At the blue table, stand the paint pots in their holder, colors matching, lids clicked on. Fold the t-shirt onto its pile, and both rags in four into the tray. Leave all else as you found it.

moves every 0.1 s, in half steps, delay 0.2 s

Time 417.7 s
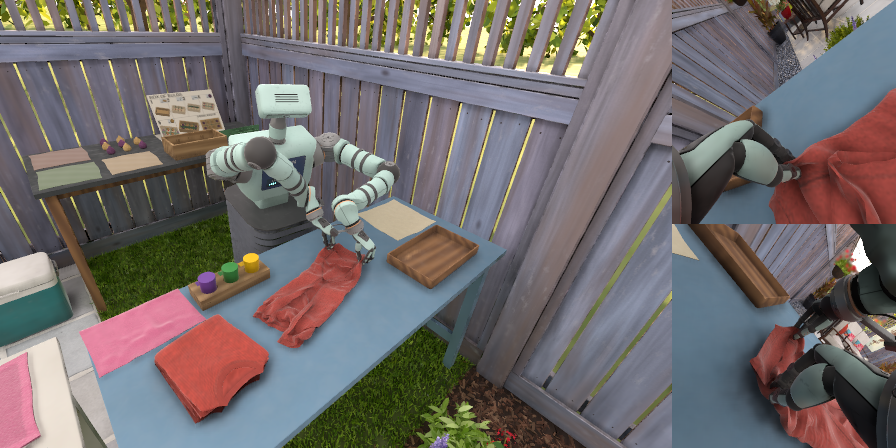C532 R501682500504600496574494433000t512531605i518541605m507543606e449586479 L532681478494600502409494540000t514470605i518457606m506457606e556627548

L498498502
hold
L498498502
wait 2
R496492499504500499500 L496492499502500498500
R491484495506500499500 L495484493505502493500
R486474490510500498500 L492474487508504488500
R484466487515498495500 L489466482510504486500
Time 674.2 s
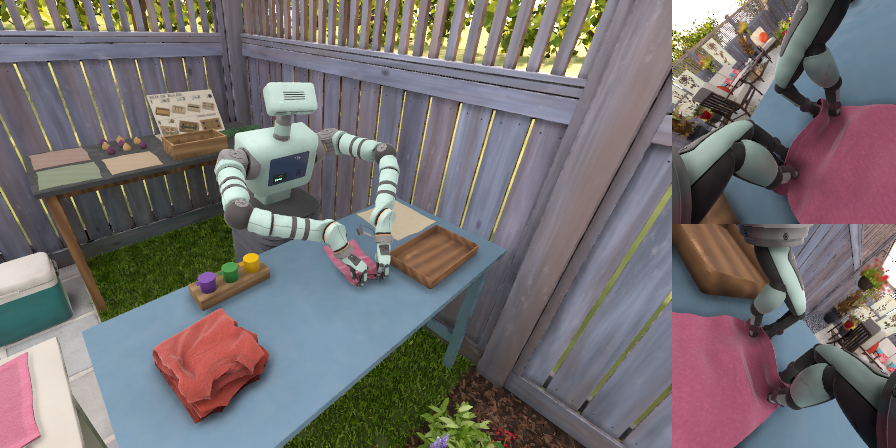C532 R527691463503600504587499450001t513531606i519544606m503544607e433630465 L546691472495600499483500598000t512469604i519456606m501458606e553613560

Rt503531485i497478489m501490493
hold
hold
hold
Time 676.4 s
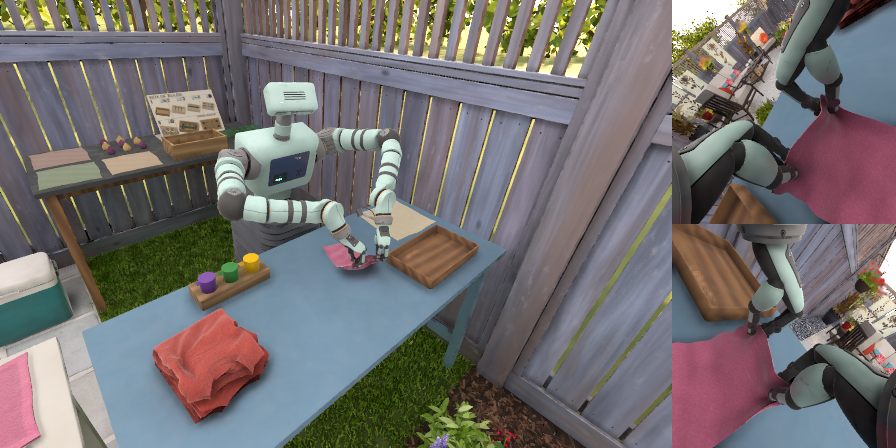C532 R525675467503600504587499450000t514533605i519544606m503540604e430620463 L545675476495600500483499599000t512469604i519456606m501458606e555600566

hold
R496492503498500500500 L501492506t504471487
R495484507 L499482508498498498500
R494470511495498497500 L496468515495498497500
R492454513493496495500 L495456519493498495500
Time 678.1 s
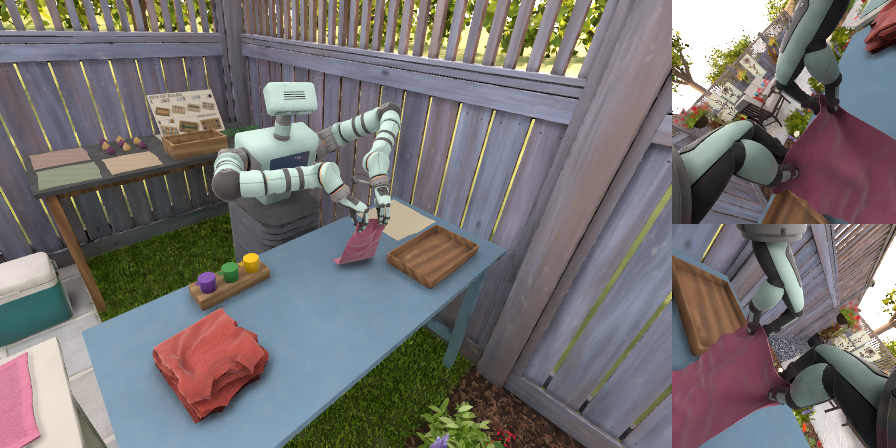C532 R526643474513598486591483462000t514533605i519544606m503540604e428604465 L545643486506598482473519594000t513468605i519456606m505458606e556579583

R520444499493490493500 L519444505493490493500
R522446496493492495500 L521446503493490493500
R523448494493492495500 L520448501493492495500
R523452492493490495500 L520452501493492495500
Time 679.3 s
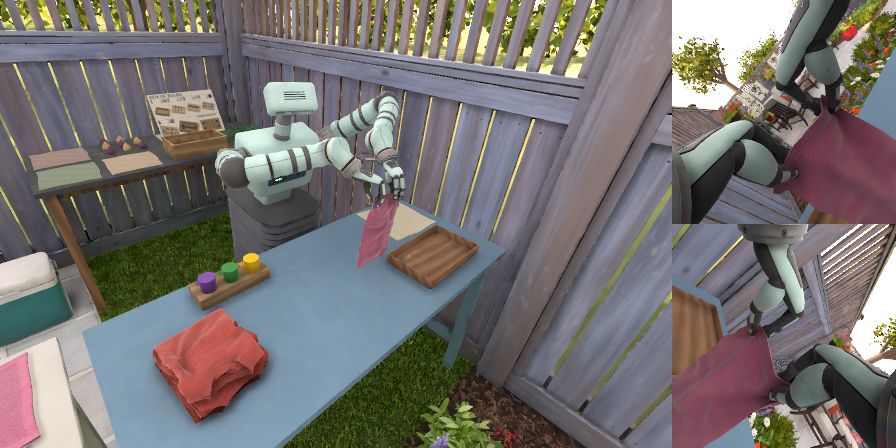C532 R536620472523595478593472477000t514533605i519544606m503540604e433597468 L554620486517595473462532587000t512468605i519456606m505457606e552571590

hold
hold
hold
hold
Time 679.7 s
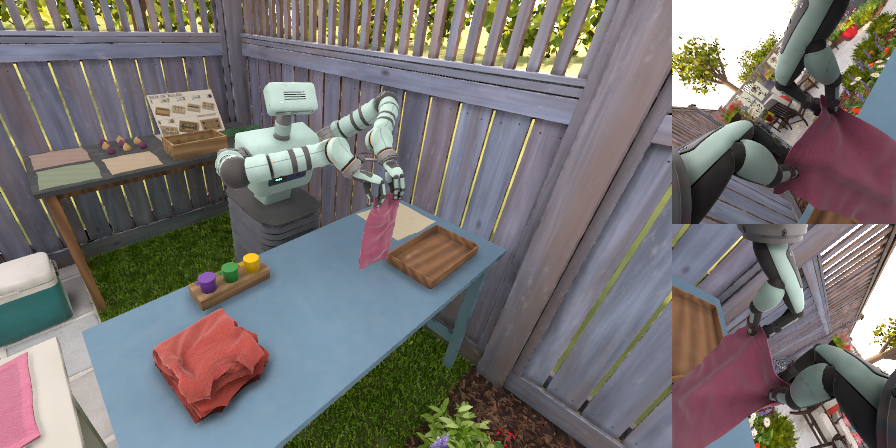C532 R536620472523595478593472477000t514533605i519544606m503540604e433597468 L554620486517595473462532587000t512468605i519456606m505457606e552571590

hold
hold
hold
hold
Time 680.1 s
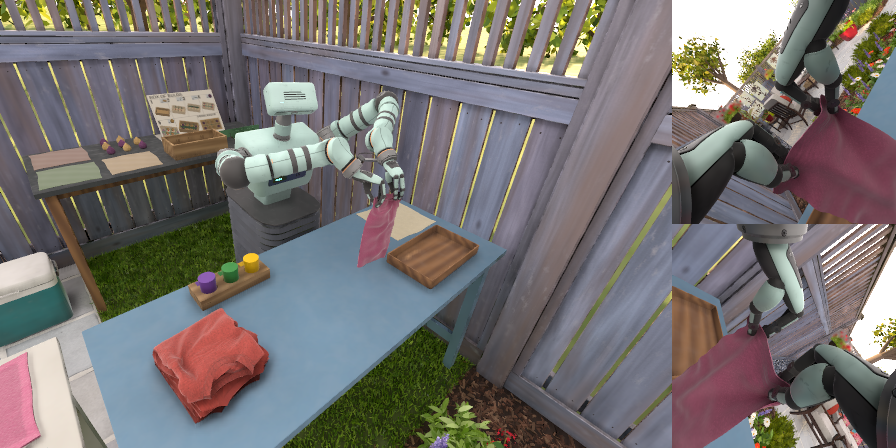C532 R537620472523595478593472477000t514533605i519544606m503540604e433597468 L554620486517595473462532587000t512468605i519456606m505457606e552571590

hold
hold
hold
hold
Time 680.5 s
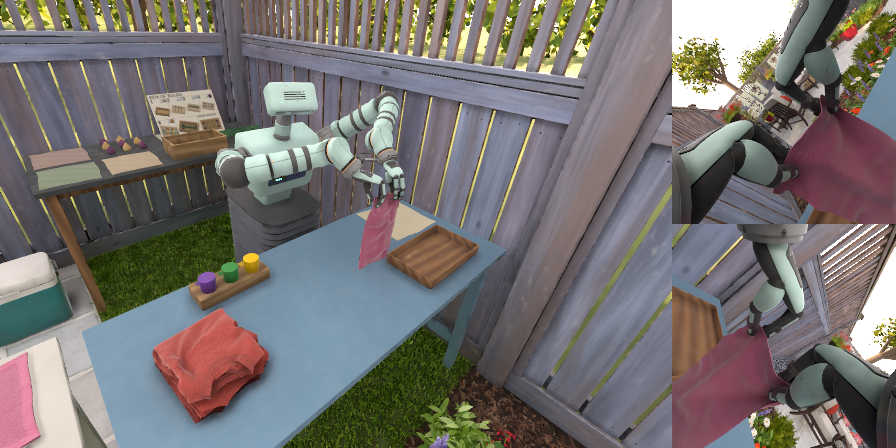C532 R537620472523595478593472477000t514533605i519544606m503540604e433597468 L554620486517595473462532587000t512468605i519456606m505457606e552571590

R499496494 L502496498
R502492486498498498500 L504494489498500498500
R506490475 L508490476
R508488464 L511486468498498498500
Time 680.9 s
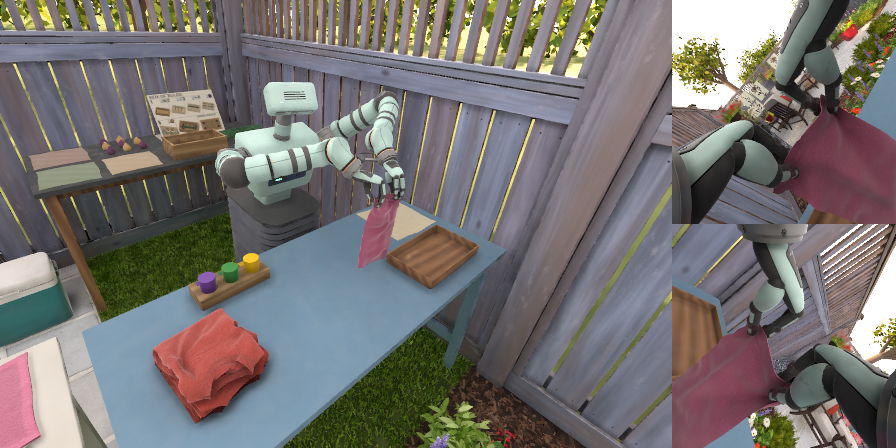C532 R537620471523595478593472477000t514533605i519544606m503540604e433597468 L554620485517595473462532587000t512468605i519456606m505457606e552571590

R511484458498500498500 L512484462498498498500
R513484455497498496500 L513484459
R511484458497498496500 L514484461498498498500
R510484462 L514484463495498497500
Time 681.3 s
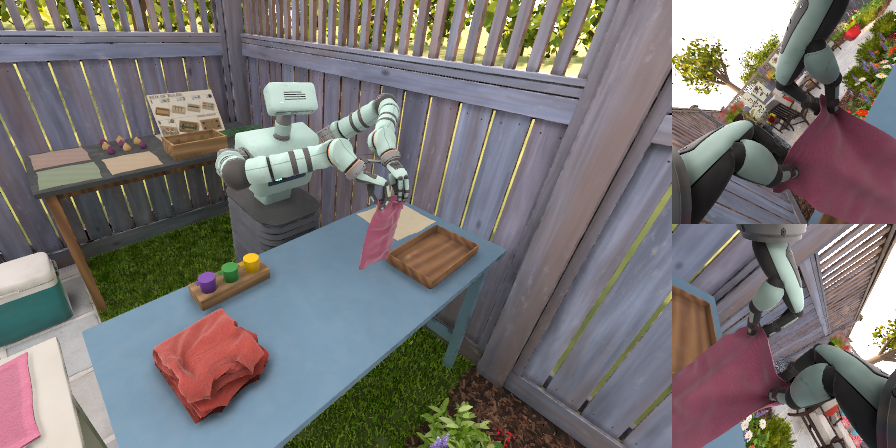C532 R539618464524594477593471478000t514533605i519544606m503540604e435598468 L556618478518594472462533586000t513468605i519456606m505457606e551572584

R508486472498500498500 L510486474
R505490483 L506490485
R501494492 L503494495
hold
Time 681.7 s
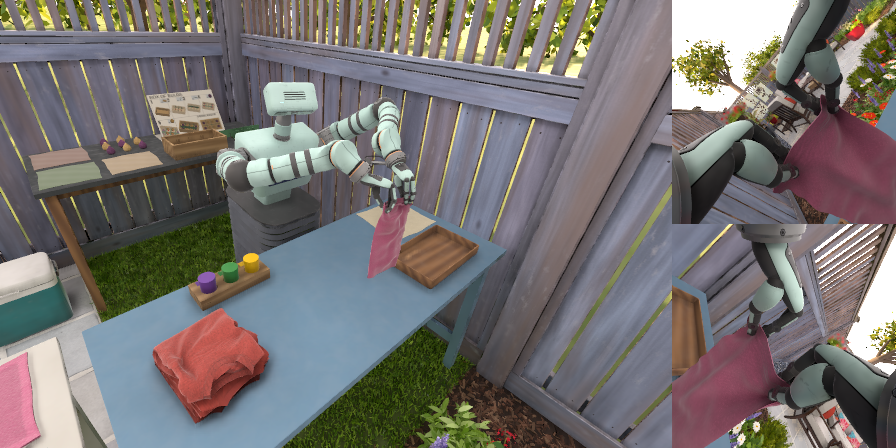C532 R542616455526594476593469479000t514533605i519544606m503540604e437599469 L559616470519594470462535585000t513468605i519456606m505457606e549574577

hold
hold
hold
B501502500
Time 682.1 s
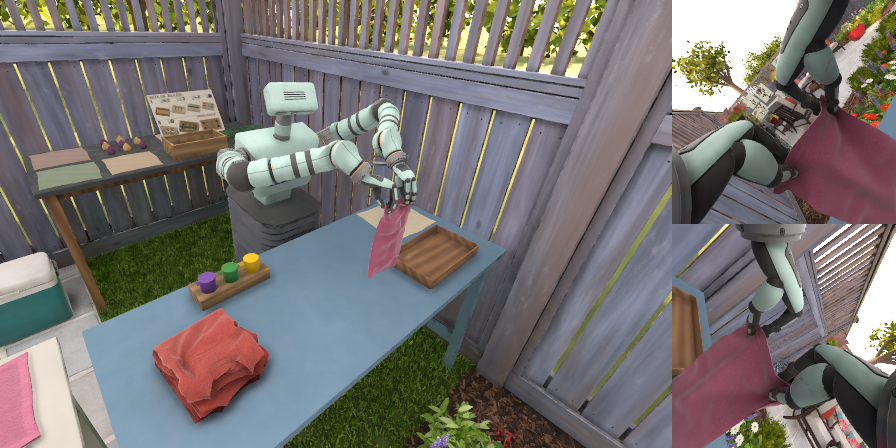C532 R542615454526594476593469479000t514533605i519544606m503540604e437599469 L559616469520593470462535585000t513468605i519456606m505457606e549575576

B504511501
B508524503
B513536505
B517546507
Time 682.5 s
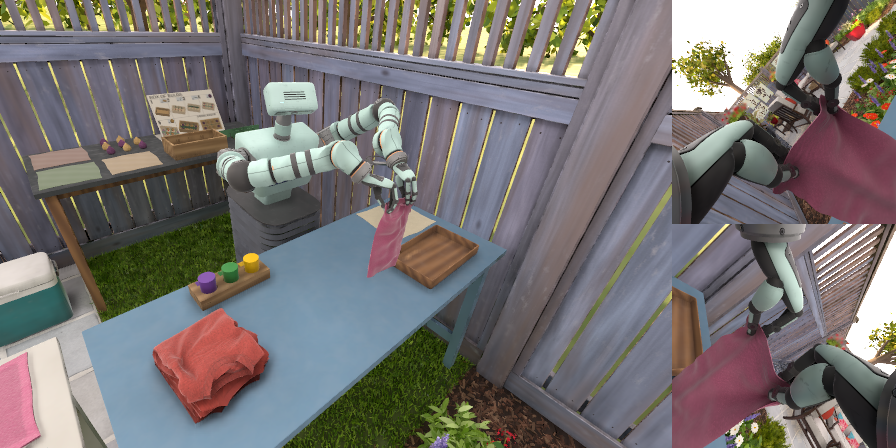C532 R543615454526593476593469479000t514533605i519544606m503540604e439600469 L560615469520593470462536585000t513468605i519456606m505457606e550575577

B519553508
B520556508
B519554507
B517548507
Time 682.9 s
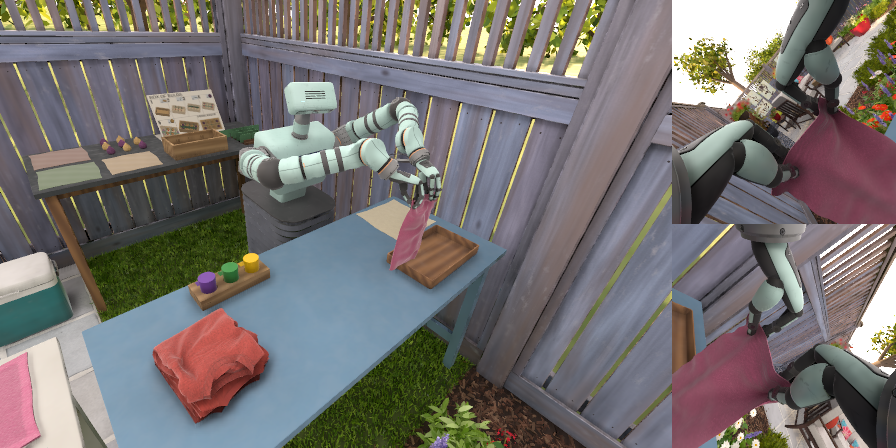C532 R566616464526594477593469481000t514533605i519544606m503540604e461600477 L583616479520593470460535584000t512468605i519456606m505457606e570575587

B514538506
B510527504
B505514502
hold
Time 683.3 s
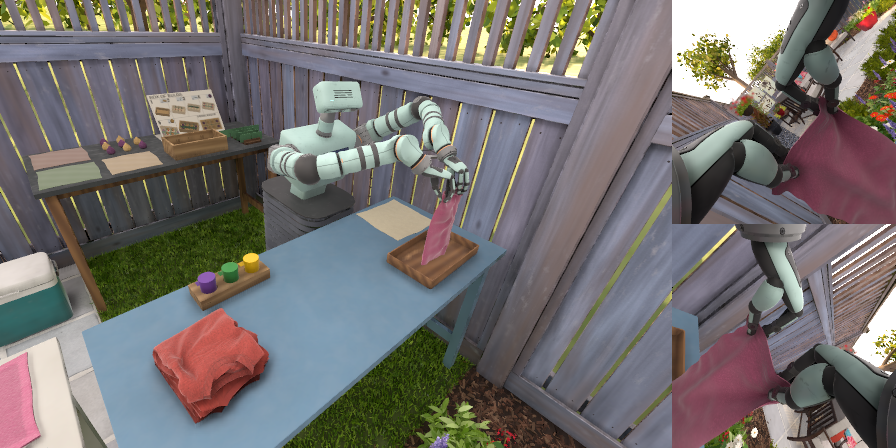C532 R590615476526594477594469483000t514533605i519544606m503540604e484599485 L607616491520593470458536583000t512468605i519456606m505457606e591575598

hold
hold
hold
hold
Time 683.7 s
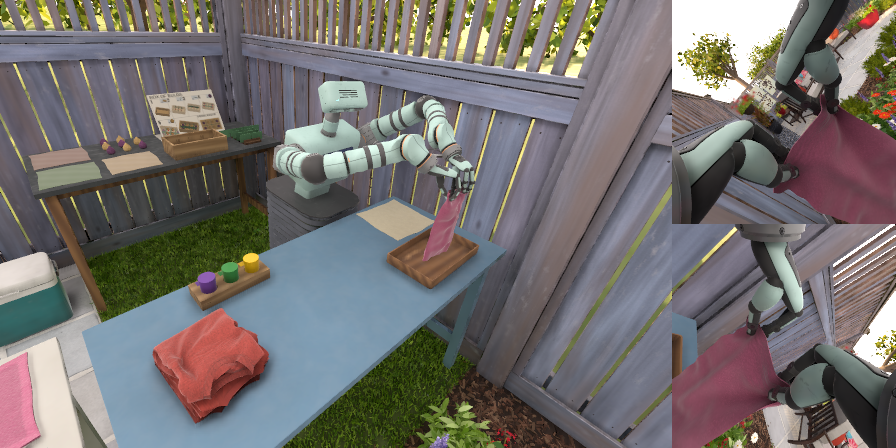C532 R593615477527594477594469483000t514533605i519544606m503540604e487599487 L609615492521593471458536583000t512468605i519456606m505457606e594575599

hold
hold
hold
R496496503 L496496503
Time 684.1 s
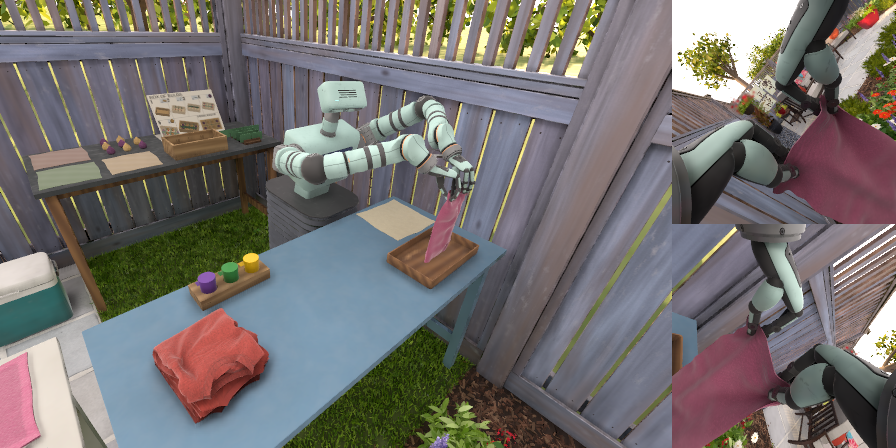C532 R594616477527594477594469484000t514533605i519544606m503540604e488600487 L610616492521593471458535583000t512468605i519456606m505457606e594575599

hold
hold
hold
hold
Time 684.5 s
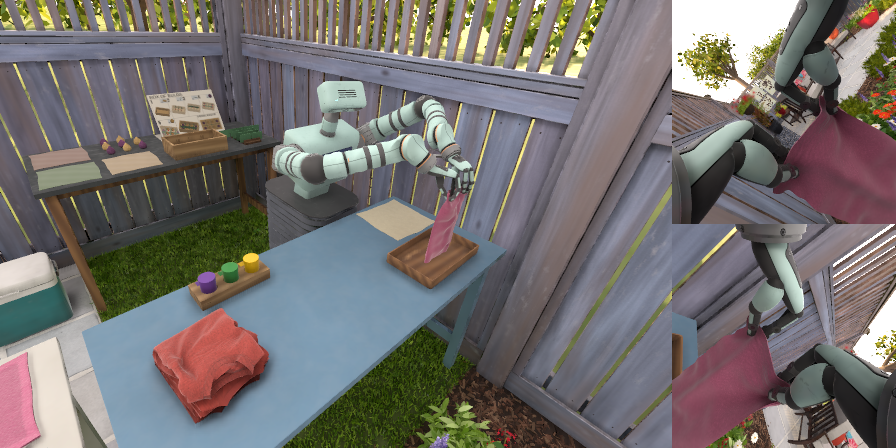C532 R593615477527594477594469483000t514533605i519544606m503540604e488599487 L609616492521593471458536583000t512468605i519456606m505457606e594575599

hold
hold
hold
hold
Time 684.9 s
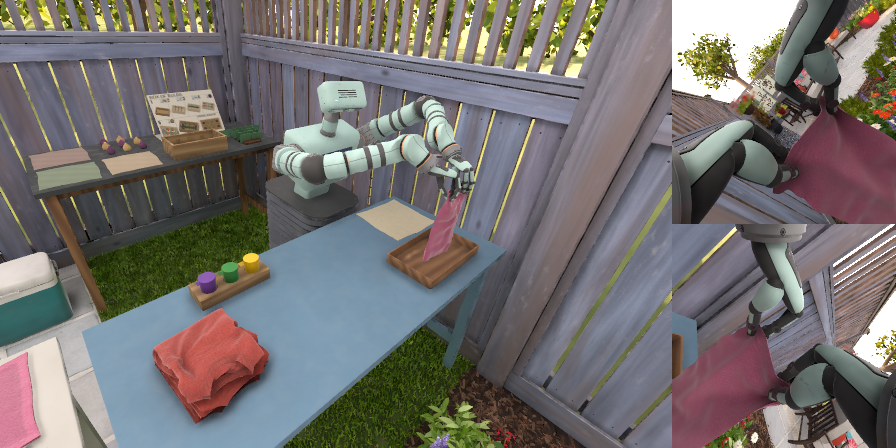C532 R593615477527594477594469483000t514533605i519544606m503540604e488599487 L609616492521593471458536583000t512468605i519456606m505457606e594575599

hold
hold
hold
hold
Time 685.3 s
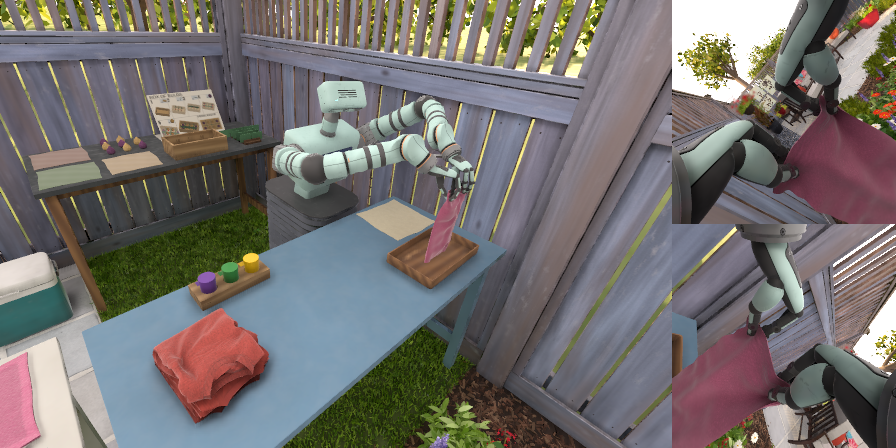C532 R593615477527594477594469483000t514533605i519544606m503540604e488599487 L609616492521593471458536583000t512468605i519456606m505457606e594575599

hold
hold
hold
hold
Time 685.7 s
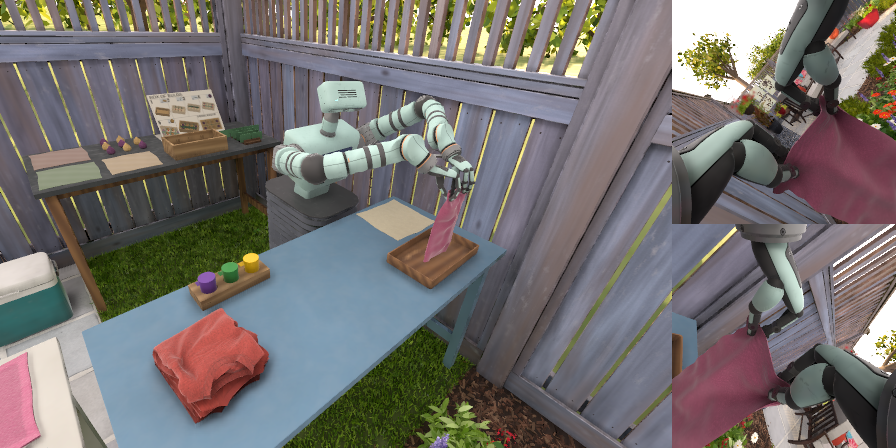C532 R593615477527594477594469483000t514533605i519544606m503540604e488599487 L609616492521593471458536583000t512468605i519456606m505457606e594575599

R500500498 L502502500
R503506493 L503506495
R506514489 L508514488
R510522484 L513520484
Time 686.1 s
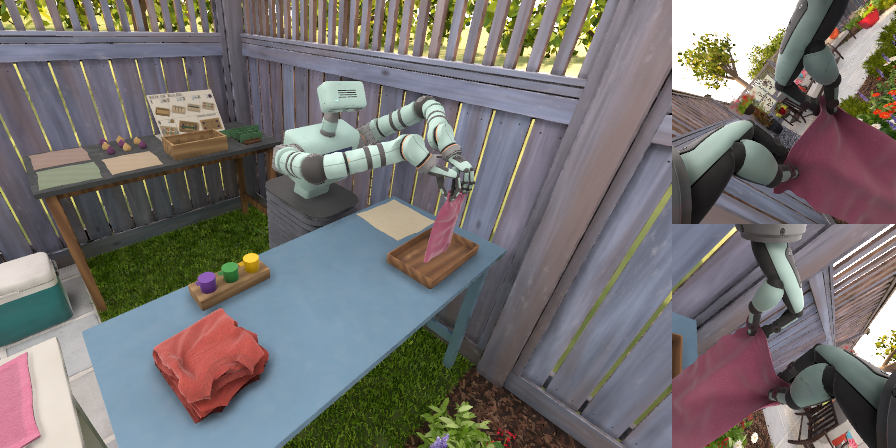C532 R593616477527594477594469483000t514533605i519544606m503540604e488600487 L609616492521593471458536583000t512468605i519456606m505457606e594575599

R513526482 L517524483
R513526480 L515526483
R511528482 L512528486
R506532489 L509530492
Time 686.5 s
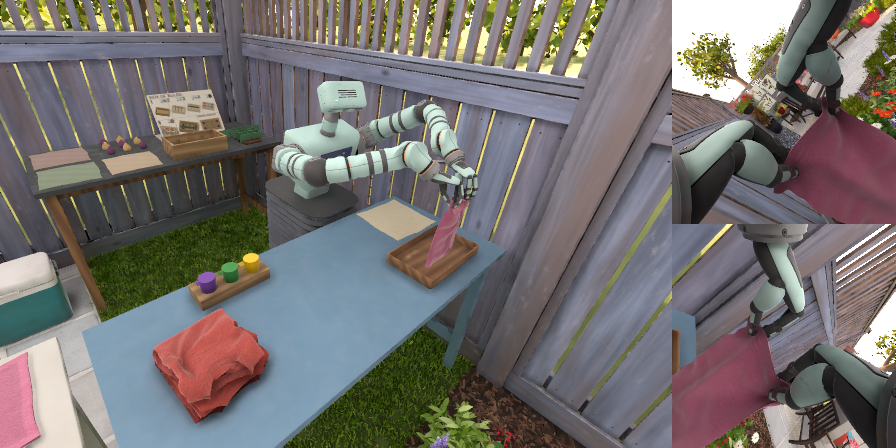C532 R596620473527594477594469483000t514533605i519544606m503540604e490603487 L612620488521593471458535583000t512468605i519456606m505457606e595579595

R498532500 L500532502
R489532510500498500500 L491532510
R481526517502498502500 L485528519502500502500
R477522522503500504500 L480522524505498503500
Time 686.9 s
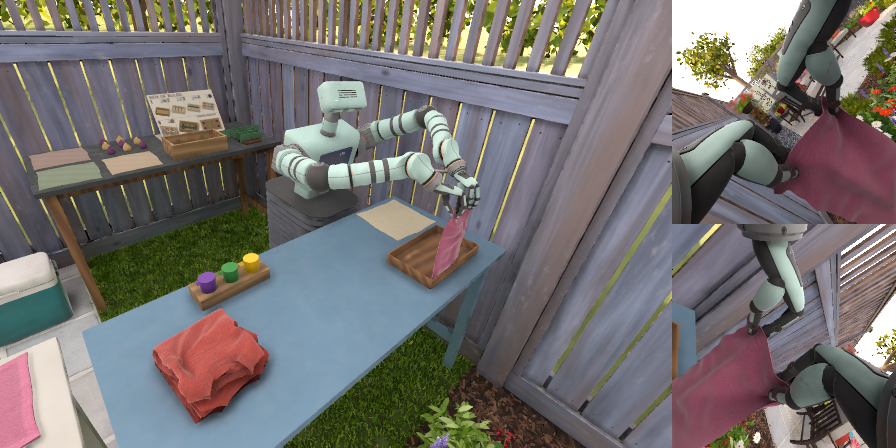C532 R598628471527594477594469483000t514533605i519544606m503540604e491607487 L614628486521593471458535583000t512468605i519456606m505457606e595583593

R476520524505500503500 L478520526505498503500e501496506
R476520524505500503500 L478520528505500503500e501494508
R476520524505500505500 L478520528505500505500
R476520524505500505500 L478520526505500505500
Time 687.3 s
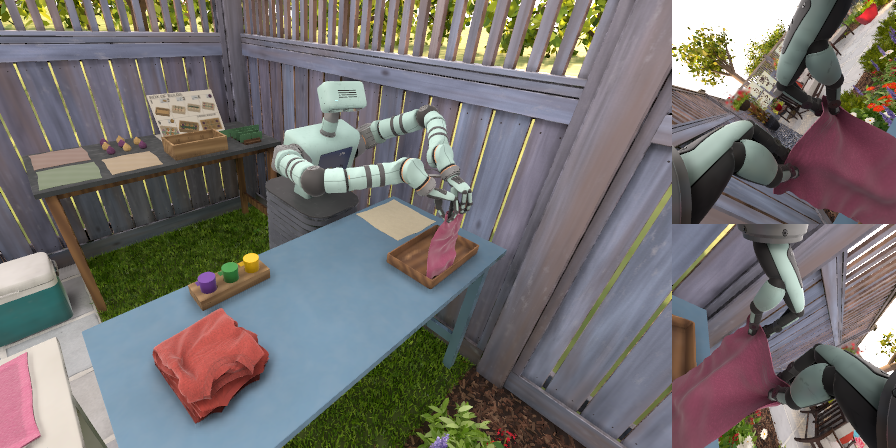C532 R594633475526594479594471483000t514533605i519544606m503540604e487609485 L610633490519594473456533584000t512468605i519456606m505457606e596582595

R476522524505500505500 L478522526505500505500
R475524522505498507500 L478522524507500505500
R477524520507498507500 L480524524507500507500
R477524522507500507500 L480524524507500507500
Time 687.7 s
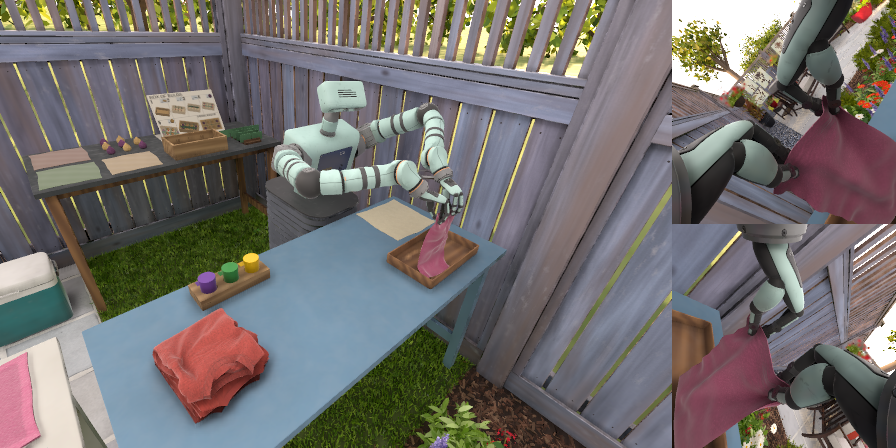C532 R589638480522596483595475482000t514533605i519544606m503540604e484610483 L605638495516596476455529585000t512468605i519456606m505457606e597581597

R477524522507500507500 L478524524507500507500
R477522522507500507500 L480524524507500507500
R477522522505500507500 L480524524507500507500
R477524520505500507500 L480524524507500505500
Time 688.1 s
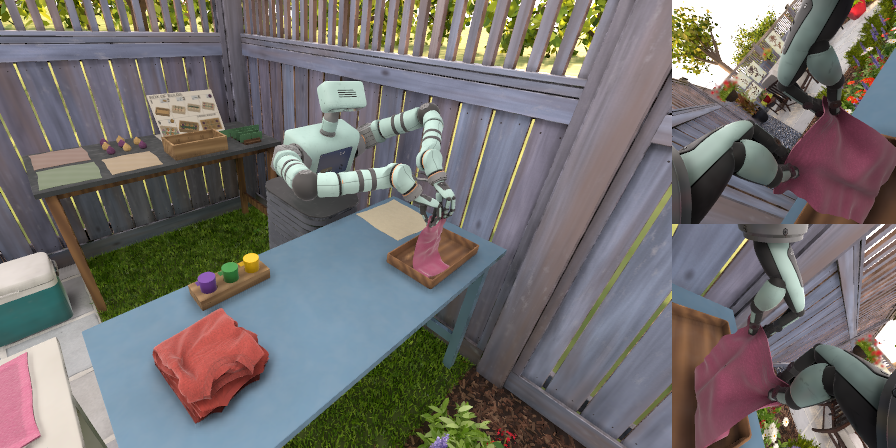C532 R585644484518598488596480481000t514533605i519544606m503540604e481611482 L601644500511598481454522586000t512468605i519456606m505457606e598581598

R477524520507498507500 L480524524507500505500
R475524520507498507500 L479526522507500507500
R477524520507500507500 L479526522507500507500e500502498
R477526520507500507500e493504497 L480526524507500505500
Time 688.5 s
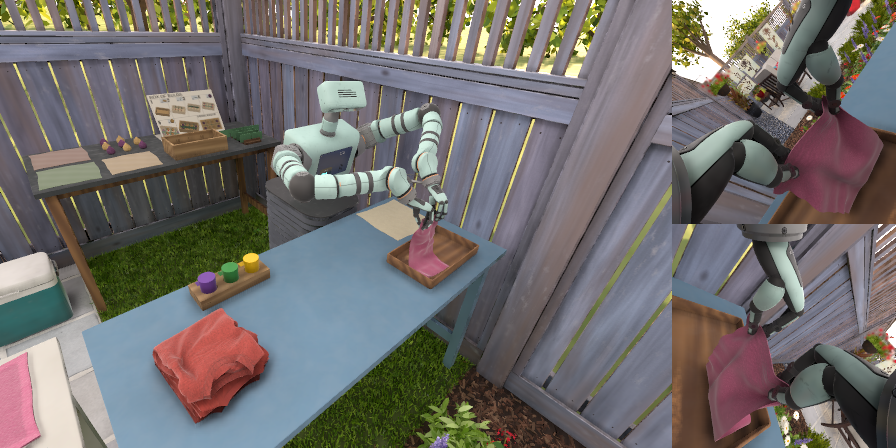C532 R580650489513599492597486481000t514533605i519544606m503540604e479613481 L596650504507599486453516587000t512468605i519456606m505457606e599582599

R477526520505500505500 L480526524507500505500
R477524520505500505500 L479526522507500507500
R479524520507500507500 L481524521507500507500
R481522517507500507500 L483522521507500505500
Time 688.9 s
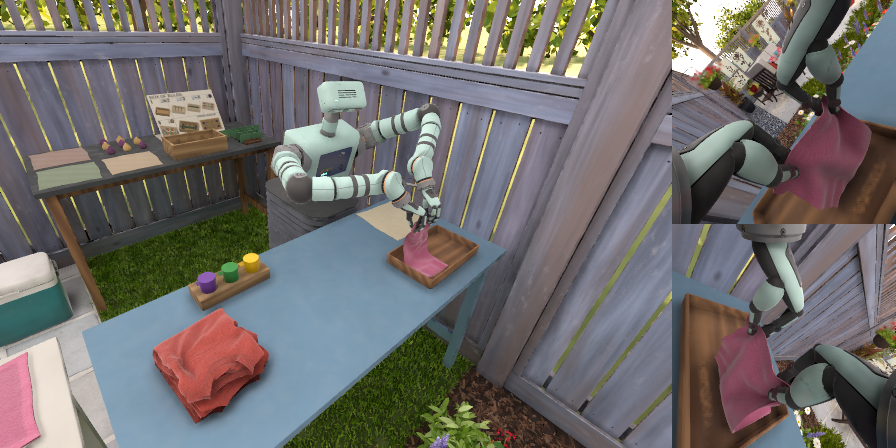C532 R576656493509600497597491480000t514533605i519544606m503540604e477613480 L592656508503600490453510588000t513468605i519456606m505457606e599582598

R484516515 L487516516505500503500
R489510510503498504500 L490510512503500504500
R493504505 L495504507
hold
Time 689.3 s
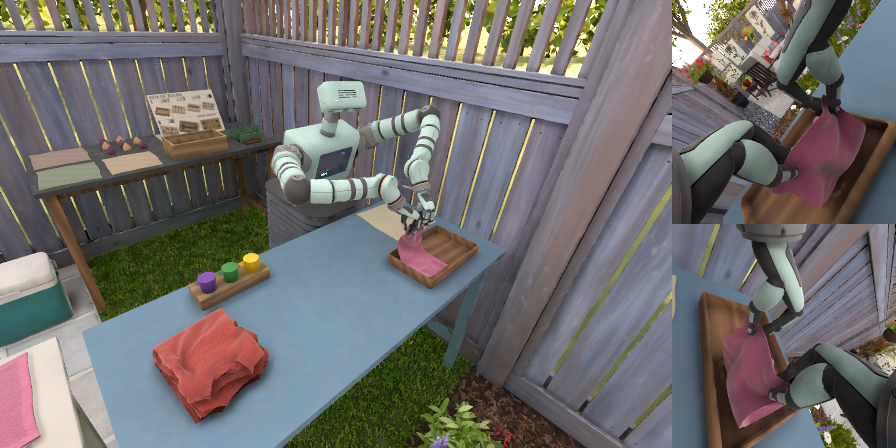C532 R572661497505600501598495479000t514533605i519544606m503540604e475615480 L588661512499600495453504588000t512468605i519456606m505457606e599583598

hold
R502498498 L504500499
R505500491 L507500493
R511504484 L514502486
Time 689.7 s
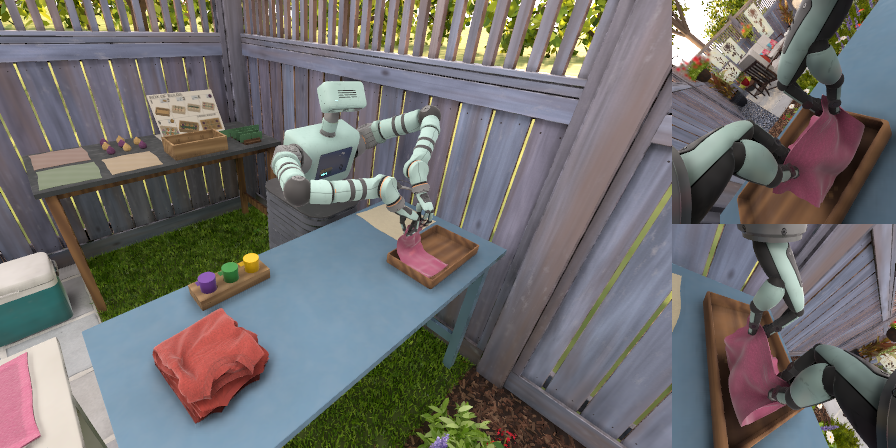C532 R571662497504600502598497480000t514533605i519544606m503540604e475615480 L588662513498600495452503588000t512468605i519456606m505457606e599584598

R516506475 L519506479
R520508472 L522510474
R522510472 L524510472
R521512470 L522514474
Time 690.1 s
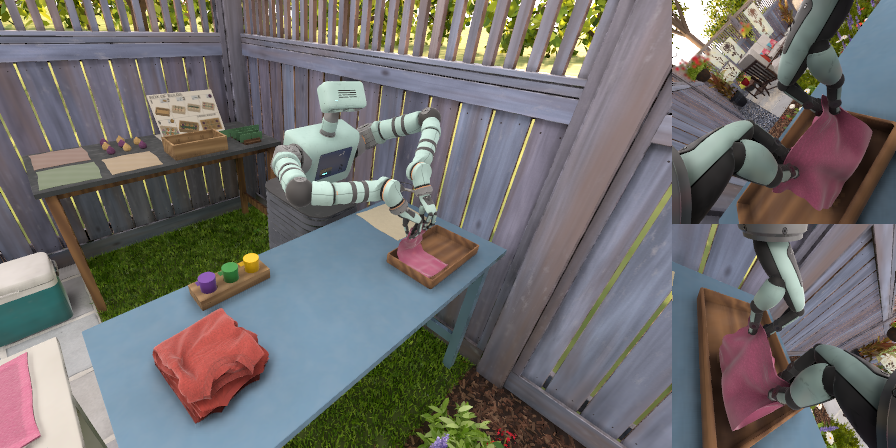C532 R574663494504600502598497480000t514533605i519544606m503540604e477617480 L590663509498600496452503588000t513468605i519456606m505457606e599586596

R520514472 L522516476
R518518475 L520518476
R518522477 L520520476
R516524477 L519524479
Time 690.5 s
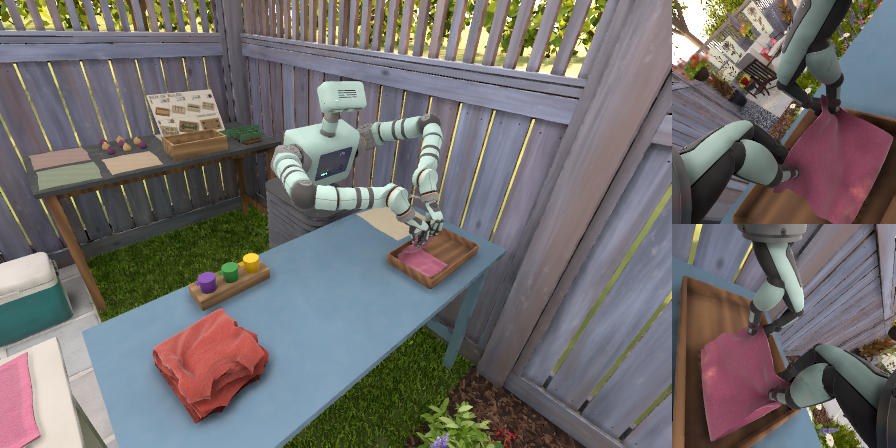C532 R579667487504600502598497480000t514533605i519544606m503540604e481620481 L595667502498600496452503588000t513468605i519456606m505457606e599591592

R515524479 L517528481e494532477
R513528480 L517528483e492530477
R513530482 L516530485
R511530484 L512532488
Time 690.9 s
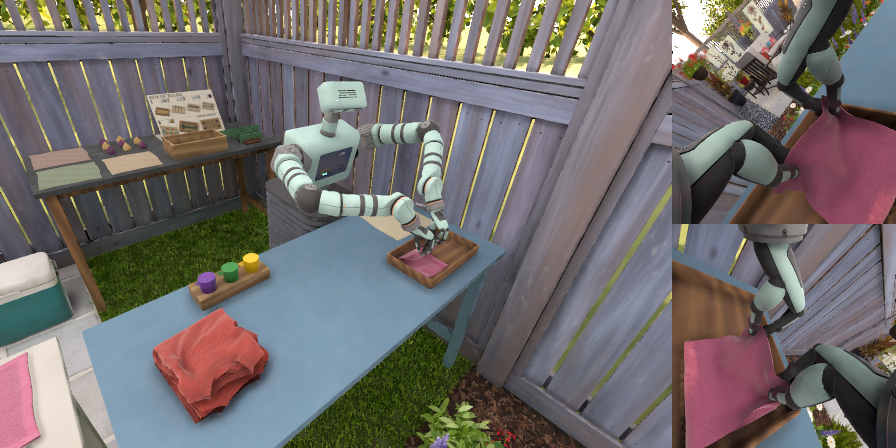C532 R583672482504600502598497480000t514533605i519544606m503540604e485624483 L599672497498600496453503588000t512468605i519456606m505457606e598597587

R510534488 L512534490
R507534491 L509534492
R505532493 L507532495
R501524496 L504524497
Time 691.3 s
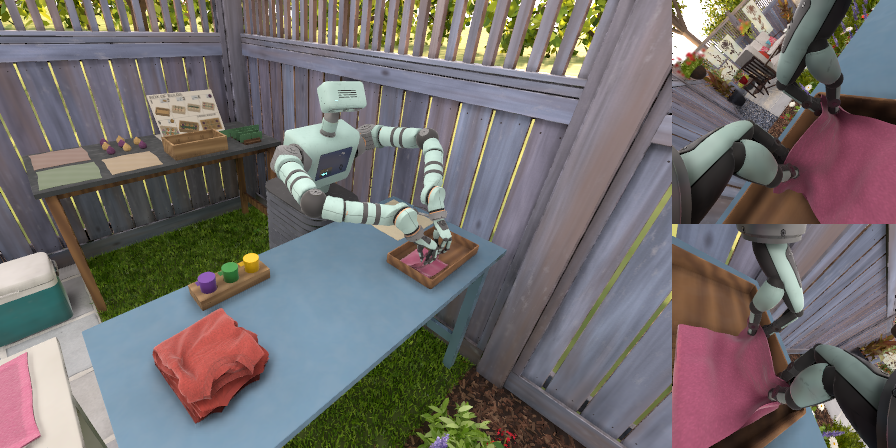C532 R586680478504600502598497480000t514533605i519544606m503540604e488629485 L602680493498600496452503588000t512468605i519456606m505457606e597604583

R500514498 L502512500
L501506504
hold
hold
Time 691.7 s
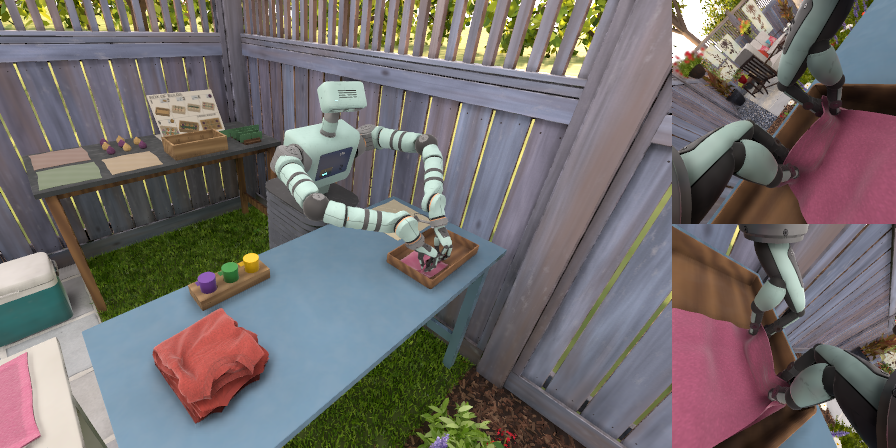C532 R587685477504600502598497480000t514533605i519544606m503540604e490632486 L604685492498600495453503588000t512468605i519456606m505457606e597608582

hold
R498498500498500498500t501525488i497481491m501495497 L501498504500500498500t503475488i497519491m499510494
R498498500495500497500t500511495i499496498m500505500 L500496502497500496500t502489495i498506497m499499497
R498496500493500495500t499493499i499509500m500514501 L500496502495500493500t501506499i499490500m500489500
R498496500493500493500t498487500i499513500m500518501 L501496504492500491500t501512500i500486500m501487500
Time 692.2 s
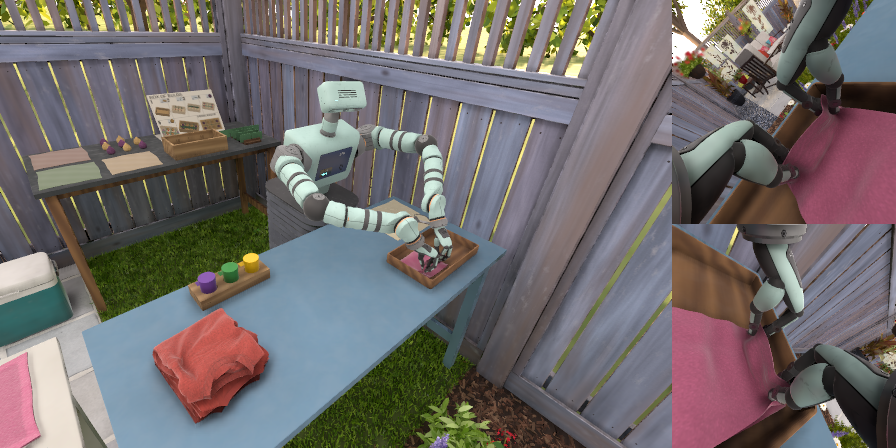C532 R588686477504600502598496480000t514533605i519544606m503540604e490632486 L604686492498600495453503588000t512468605i519456606m504457606e597609582

R498496500492500491500t498484500i499516499m500516500 L498496502490500491500t500514501i500483500m501486500
R500494502490500491500t499489500i500510499m500508500 L498496500490500491500i500490499
R500494502490500491500t500496500i500504499 L500496502491500493500t500504500i500497499m501496499
R500496500490500491500 L500494502491500493500m500499500e500504498
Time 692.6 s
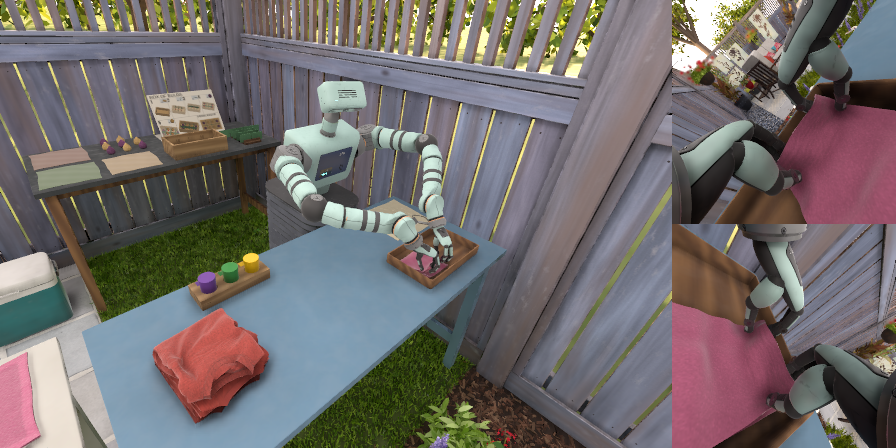C532 R588685476509600496597490480020t513524604i518556606m503556605e488633485 L604685492504599490453511588020t513477604i518444606m503445606e597608582

R500496502493500493500i500499500 L500494500493500493500t500499500i500501500
hold
R498496502500500498500e504496501 L498498502498500498500
R498496502500500498500
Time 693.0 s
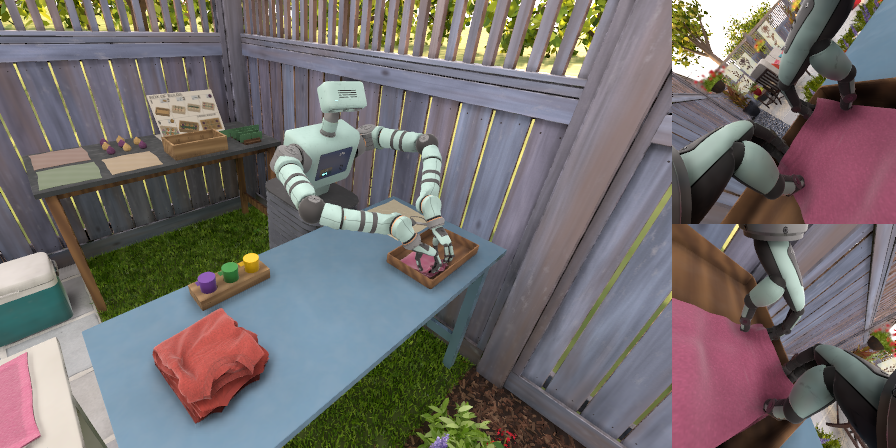C532 R588685476515598490597483481027t513519604i518560605m503559605e486634484 L605685491509598484454519587027t513481604i518441605m503441605e598608583

hold
hold
hold
hold
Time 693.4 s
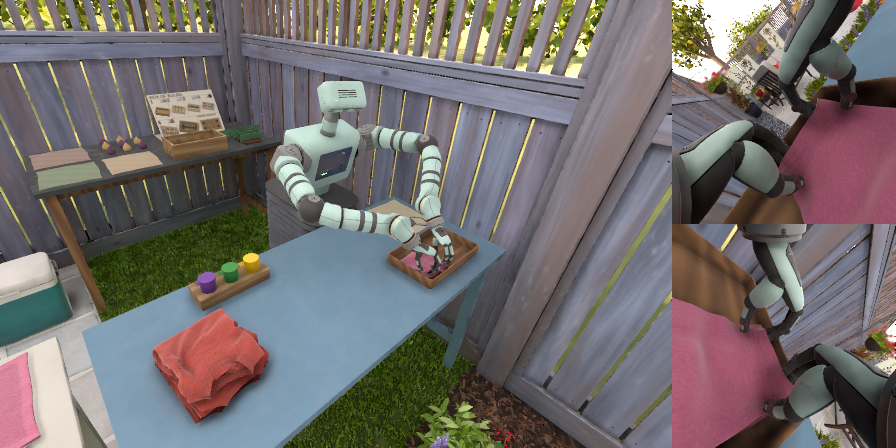C532 R588685475516598489596482481027t513520604i518559605m503559605e486633484 L605685491510598483454520586027t513480605i518441605m503441605e598609583

hold
R501496504
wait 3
R498496502498500498500t500495500i500505500m500505500 L498494502497500496500t500505500i500495500m500495500
R500492500493500495500 L500492500495500493500
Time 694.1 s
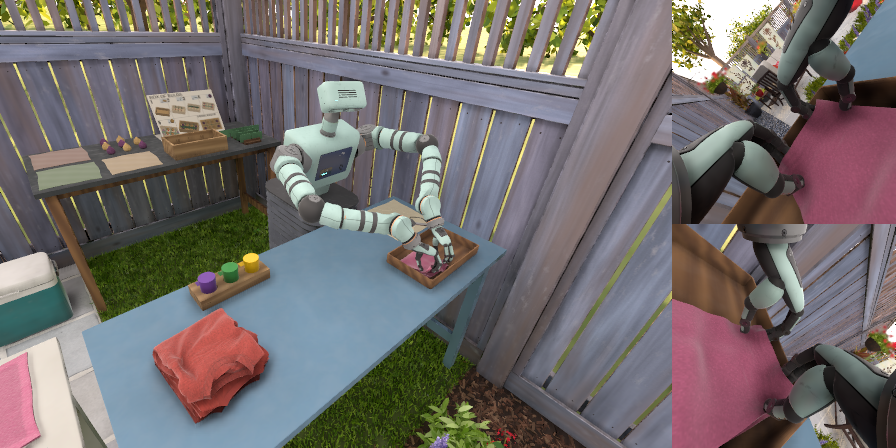C532 R589685476516598489597482481027t513520604i518559605m503559605e486633484 L605685491510598483454520586027t513480605i518441605m503441605e598609583

R502488498488500488500 L504490499490500489500
R505486495485500484500 L506488497484500487500
R507484495483500485500 L507484495481500485500
R509480492483500485500 L509478492483500485500
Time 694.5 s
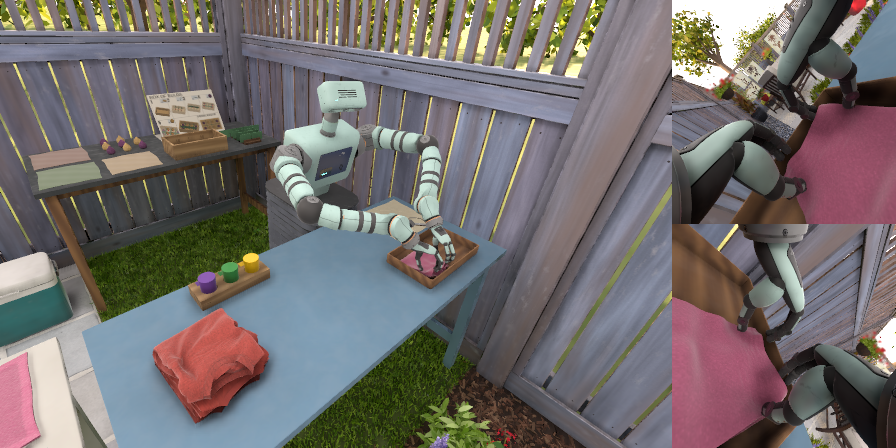C532 R589684475522596483595475482036t513515604i518564605m503564605e485634484 L606684490516596477455528585036t513485605i518437605m503436605e599610584

R511472490488500488500 L509472490488500490500
R511462490 L511462490495500495500
R504454497500500500500 L503454495500500500500
R495450505503500504500 L495450505503502504500e494462501
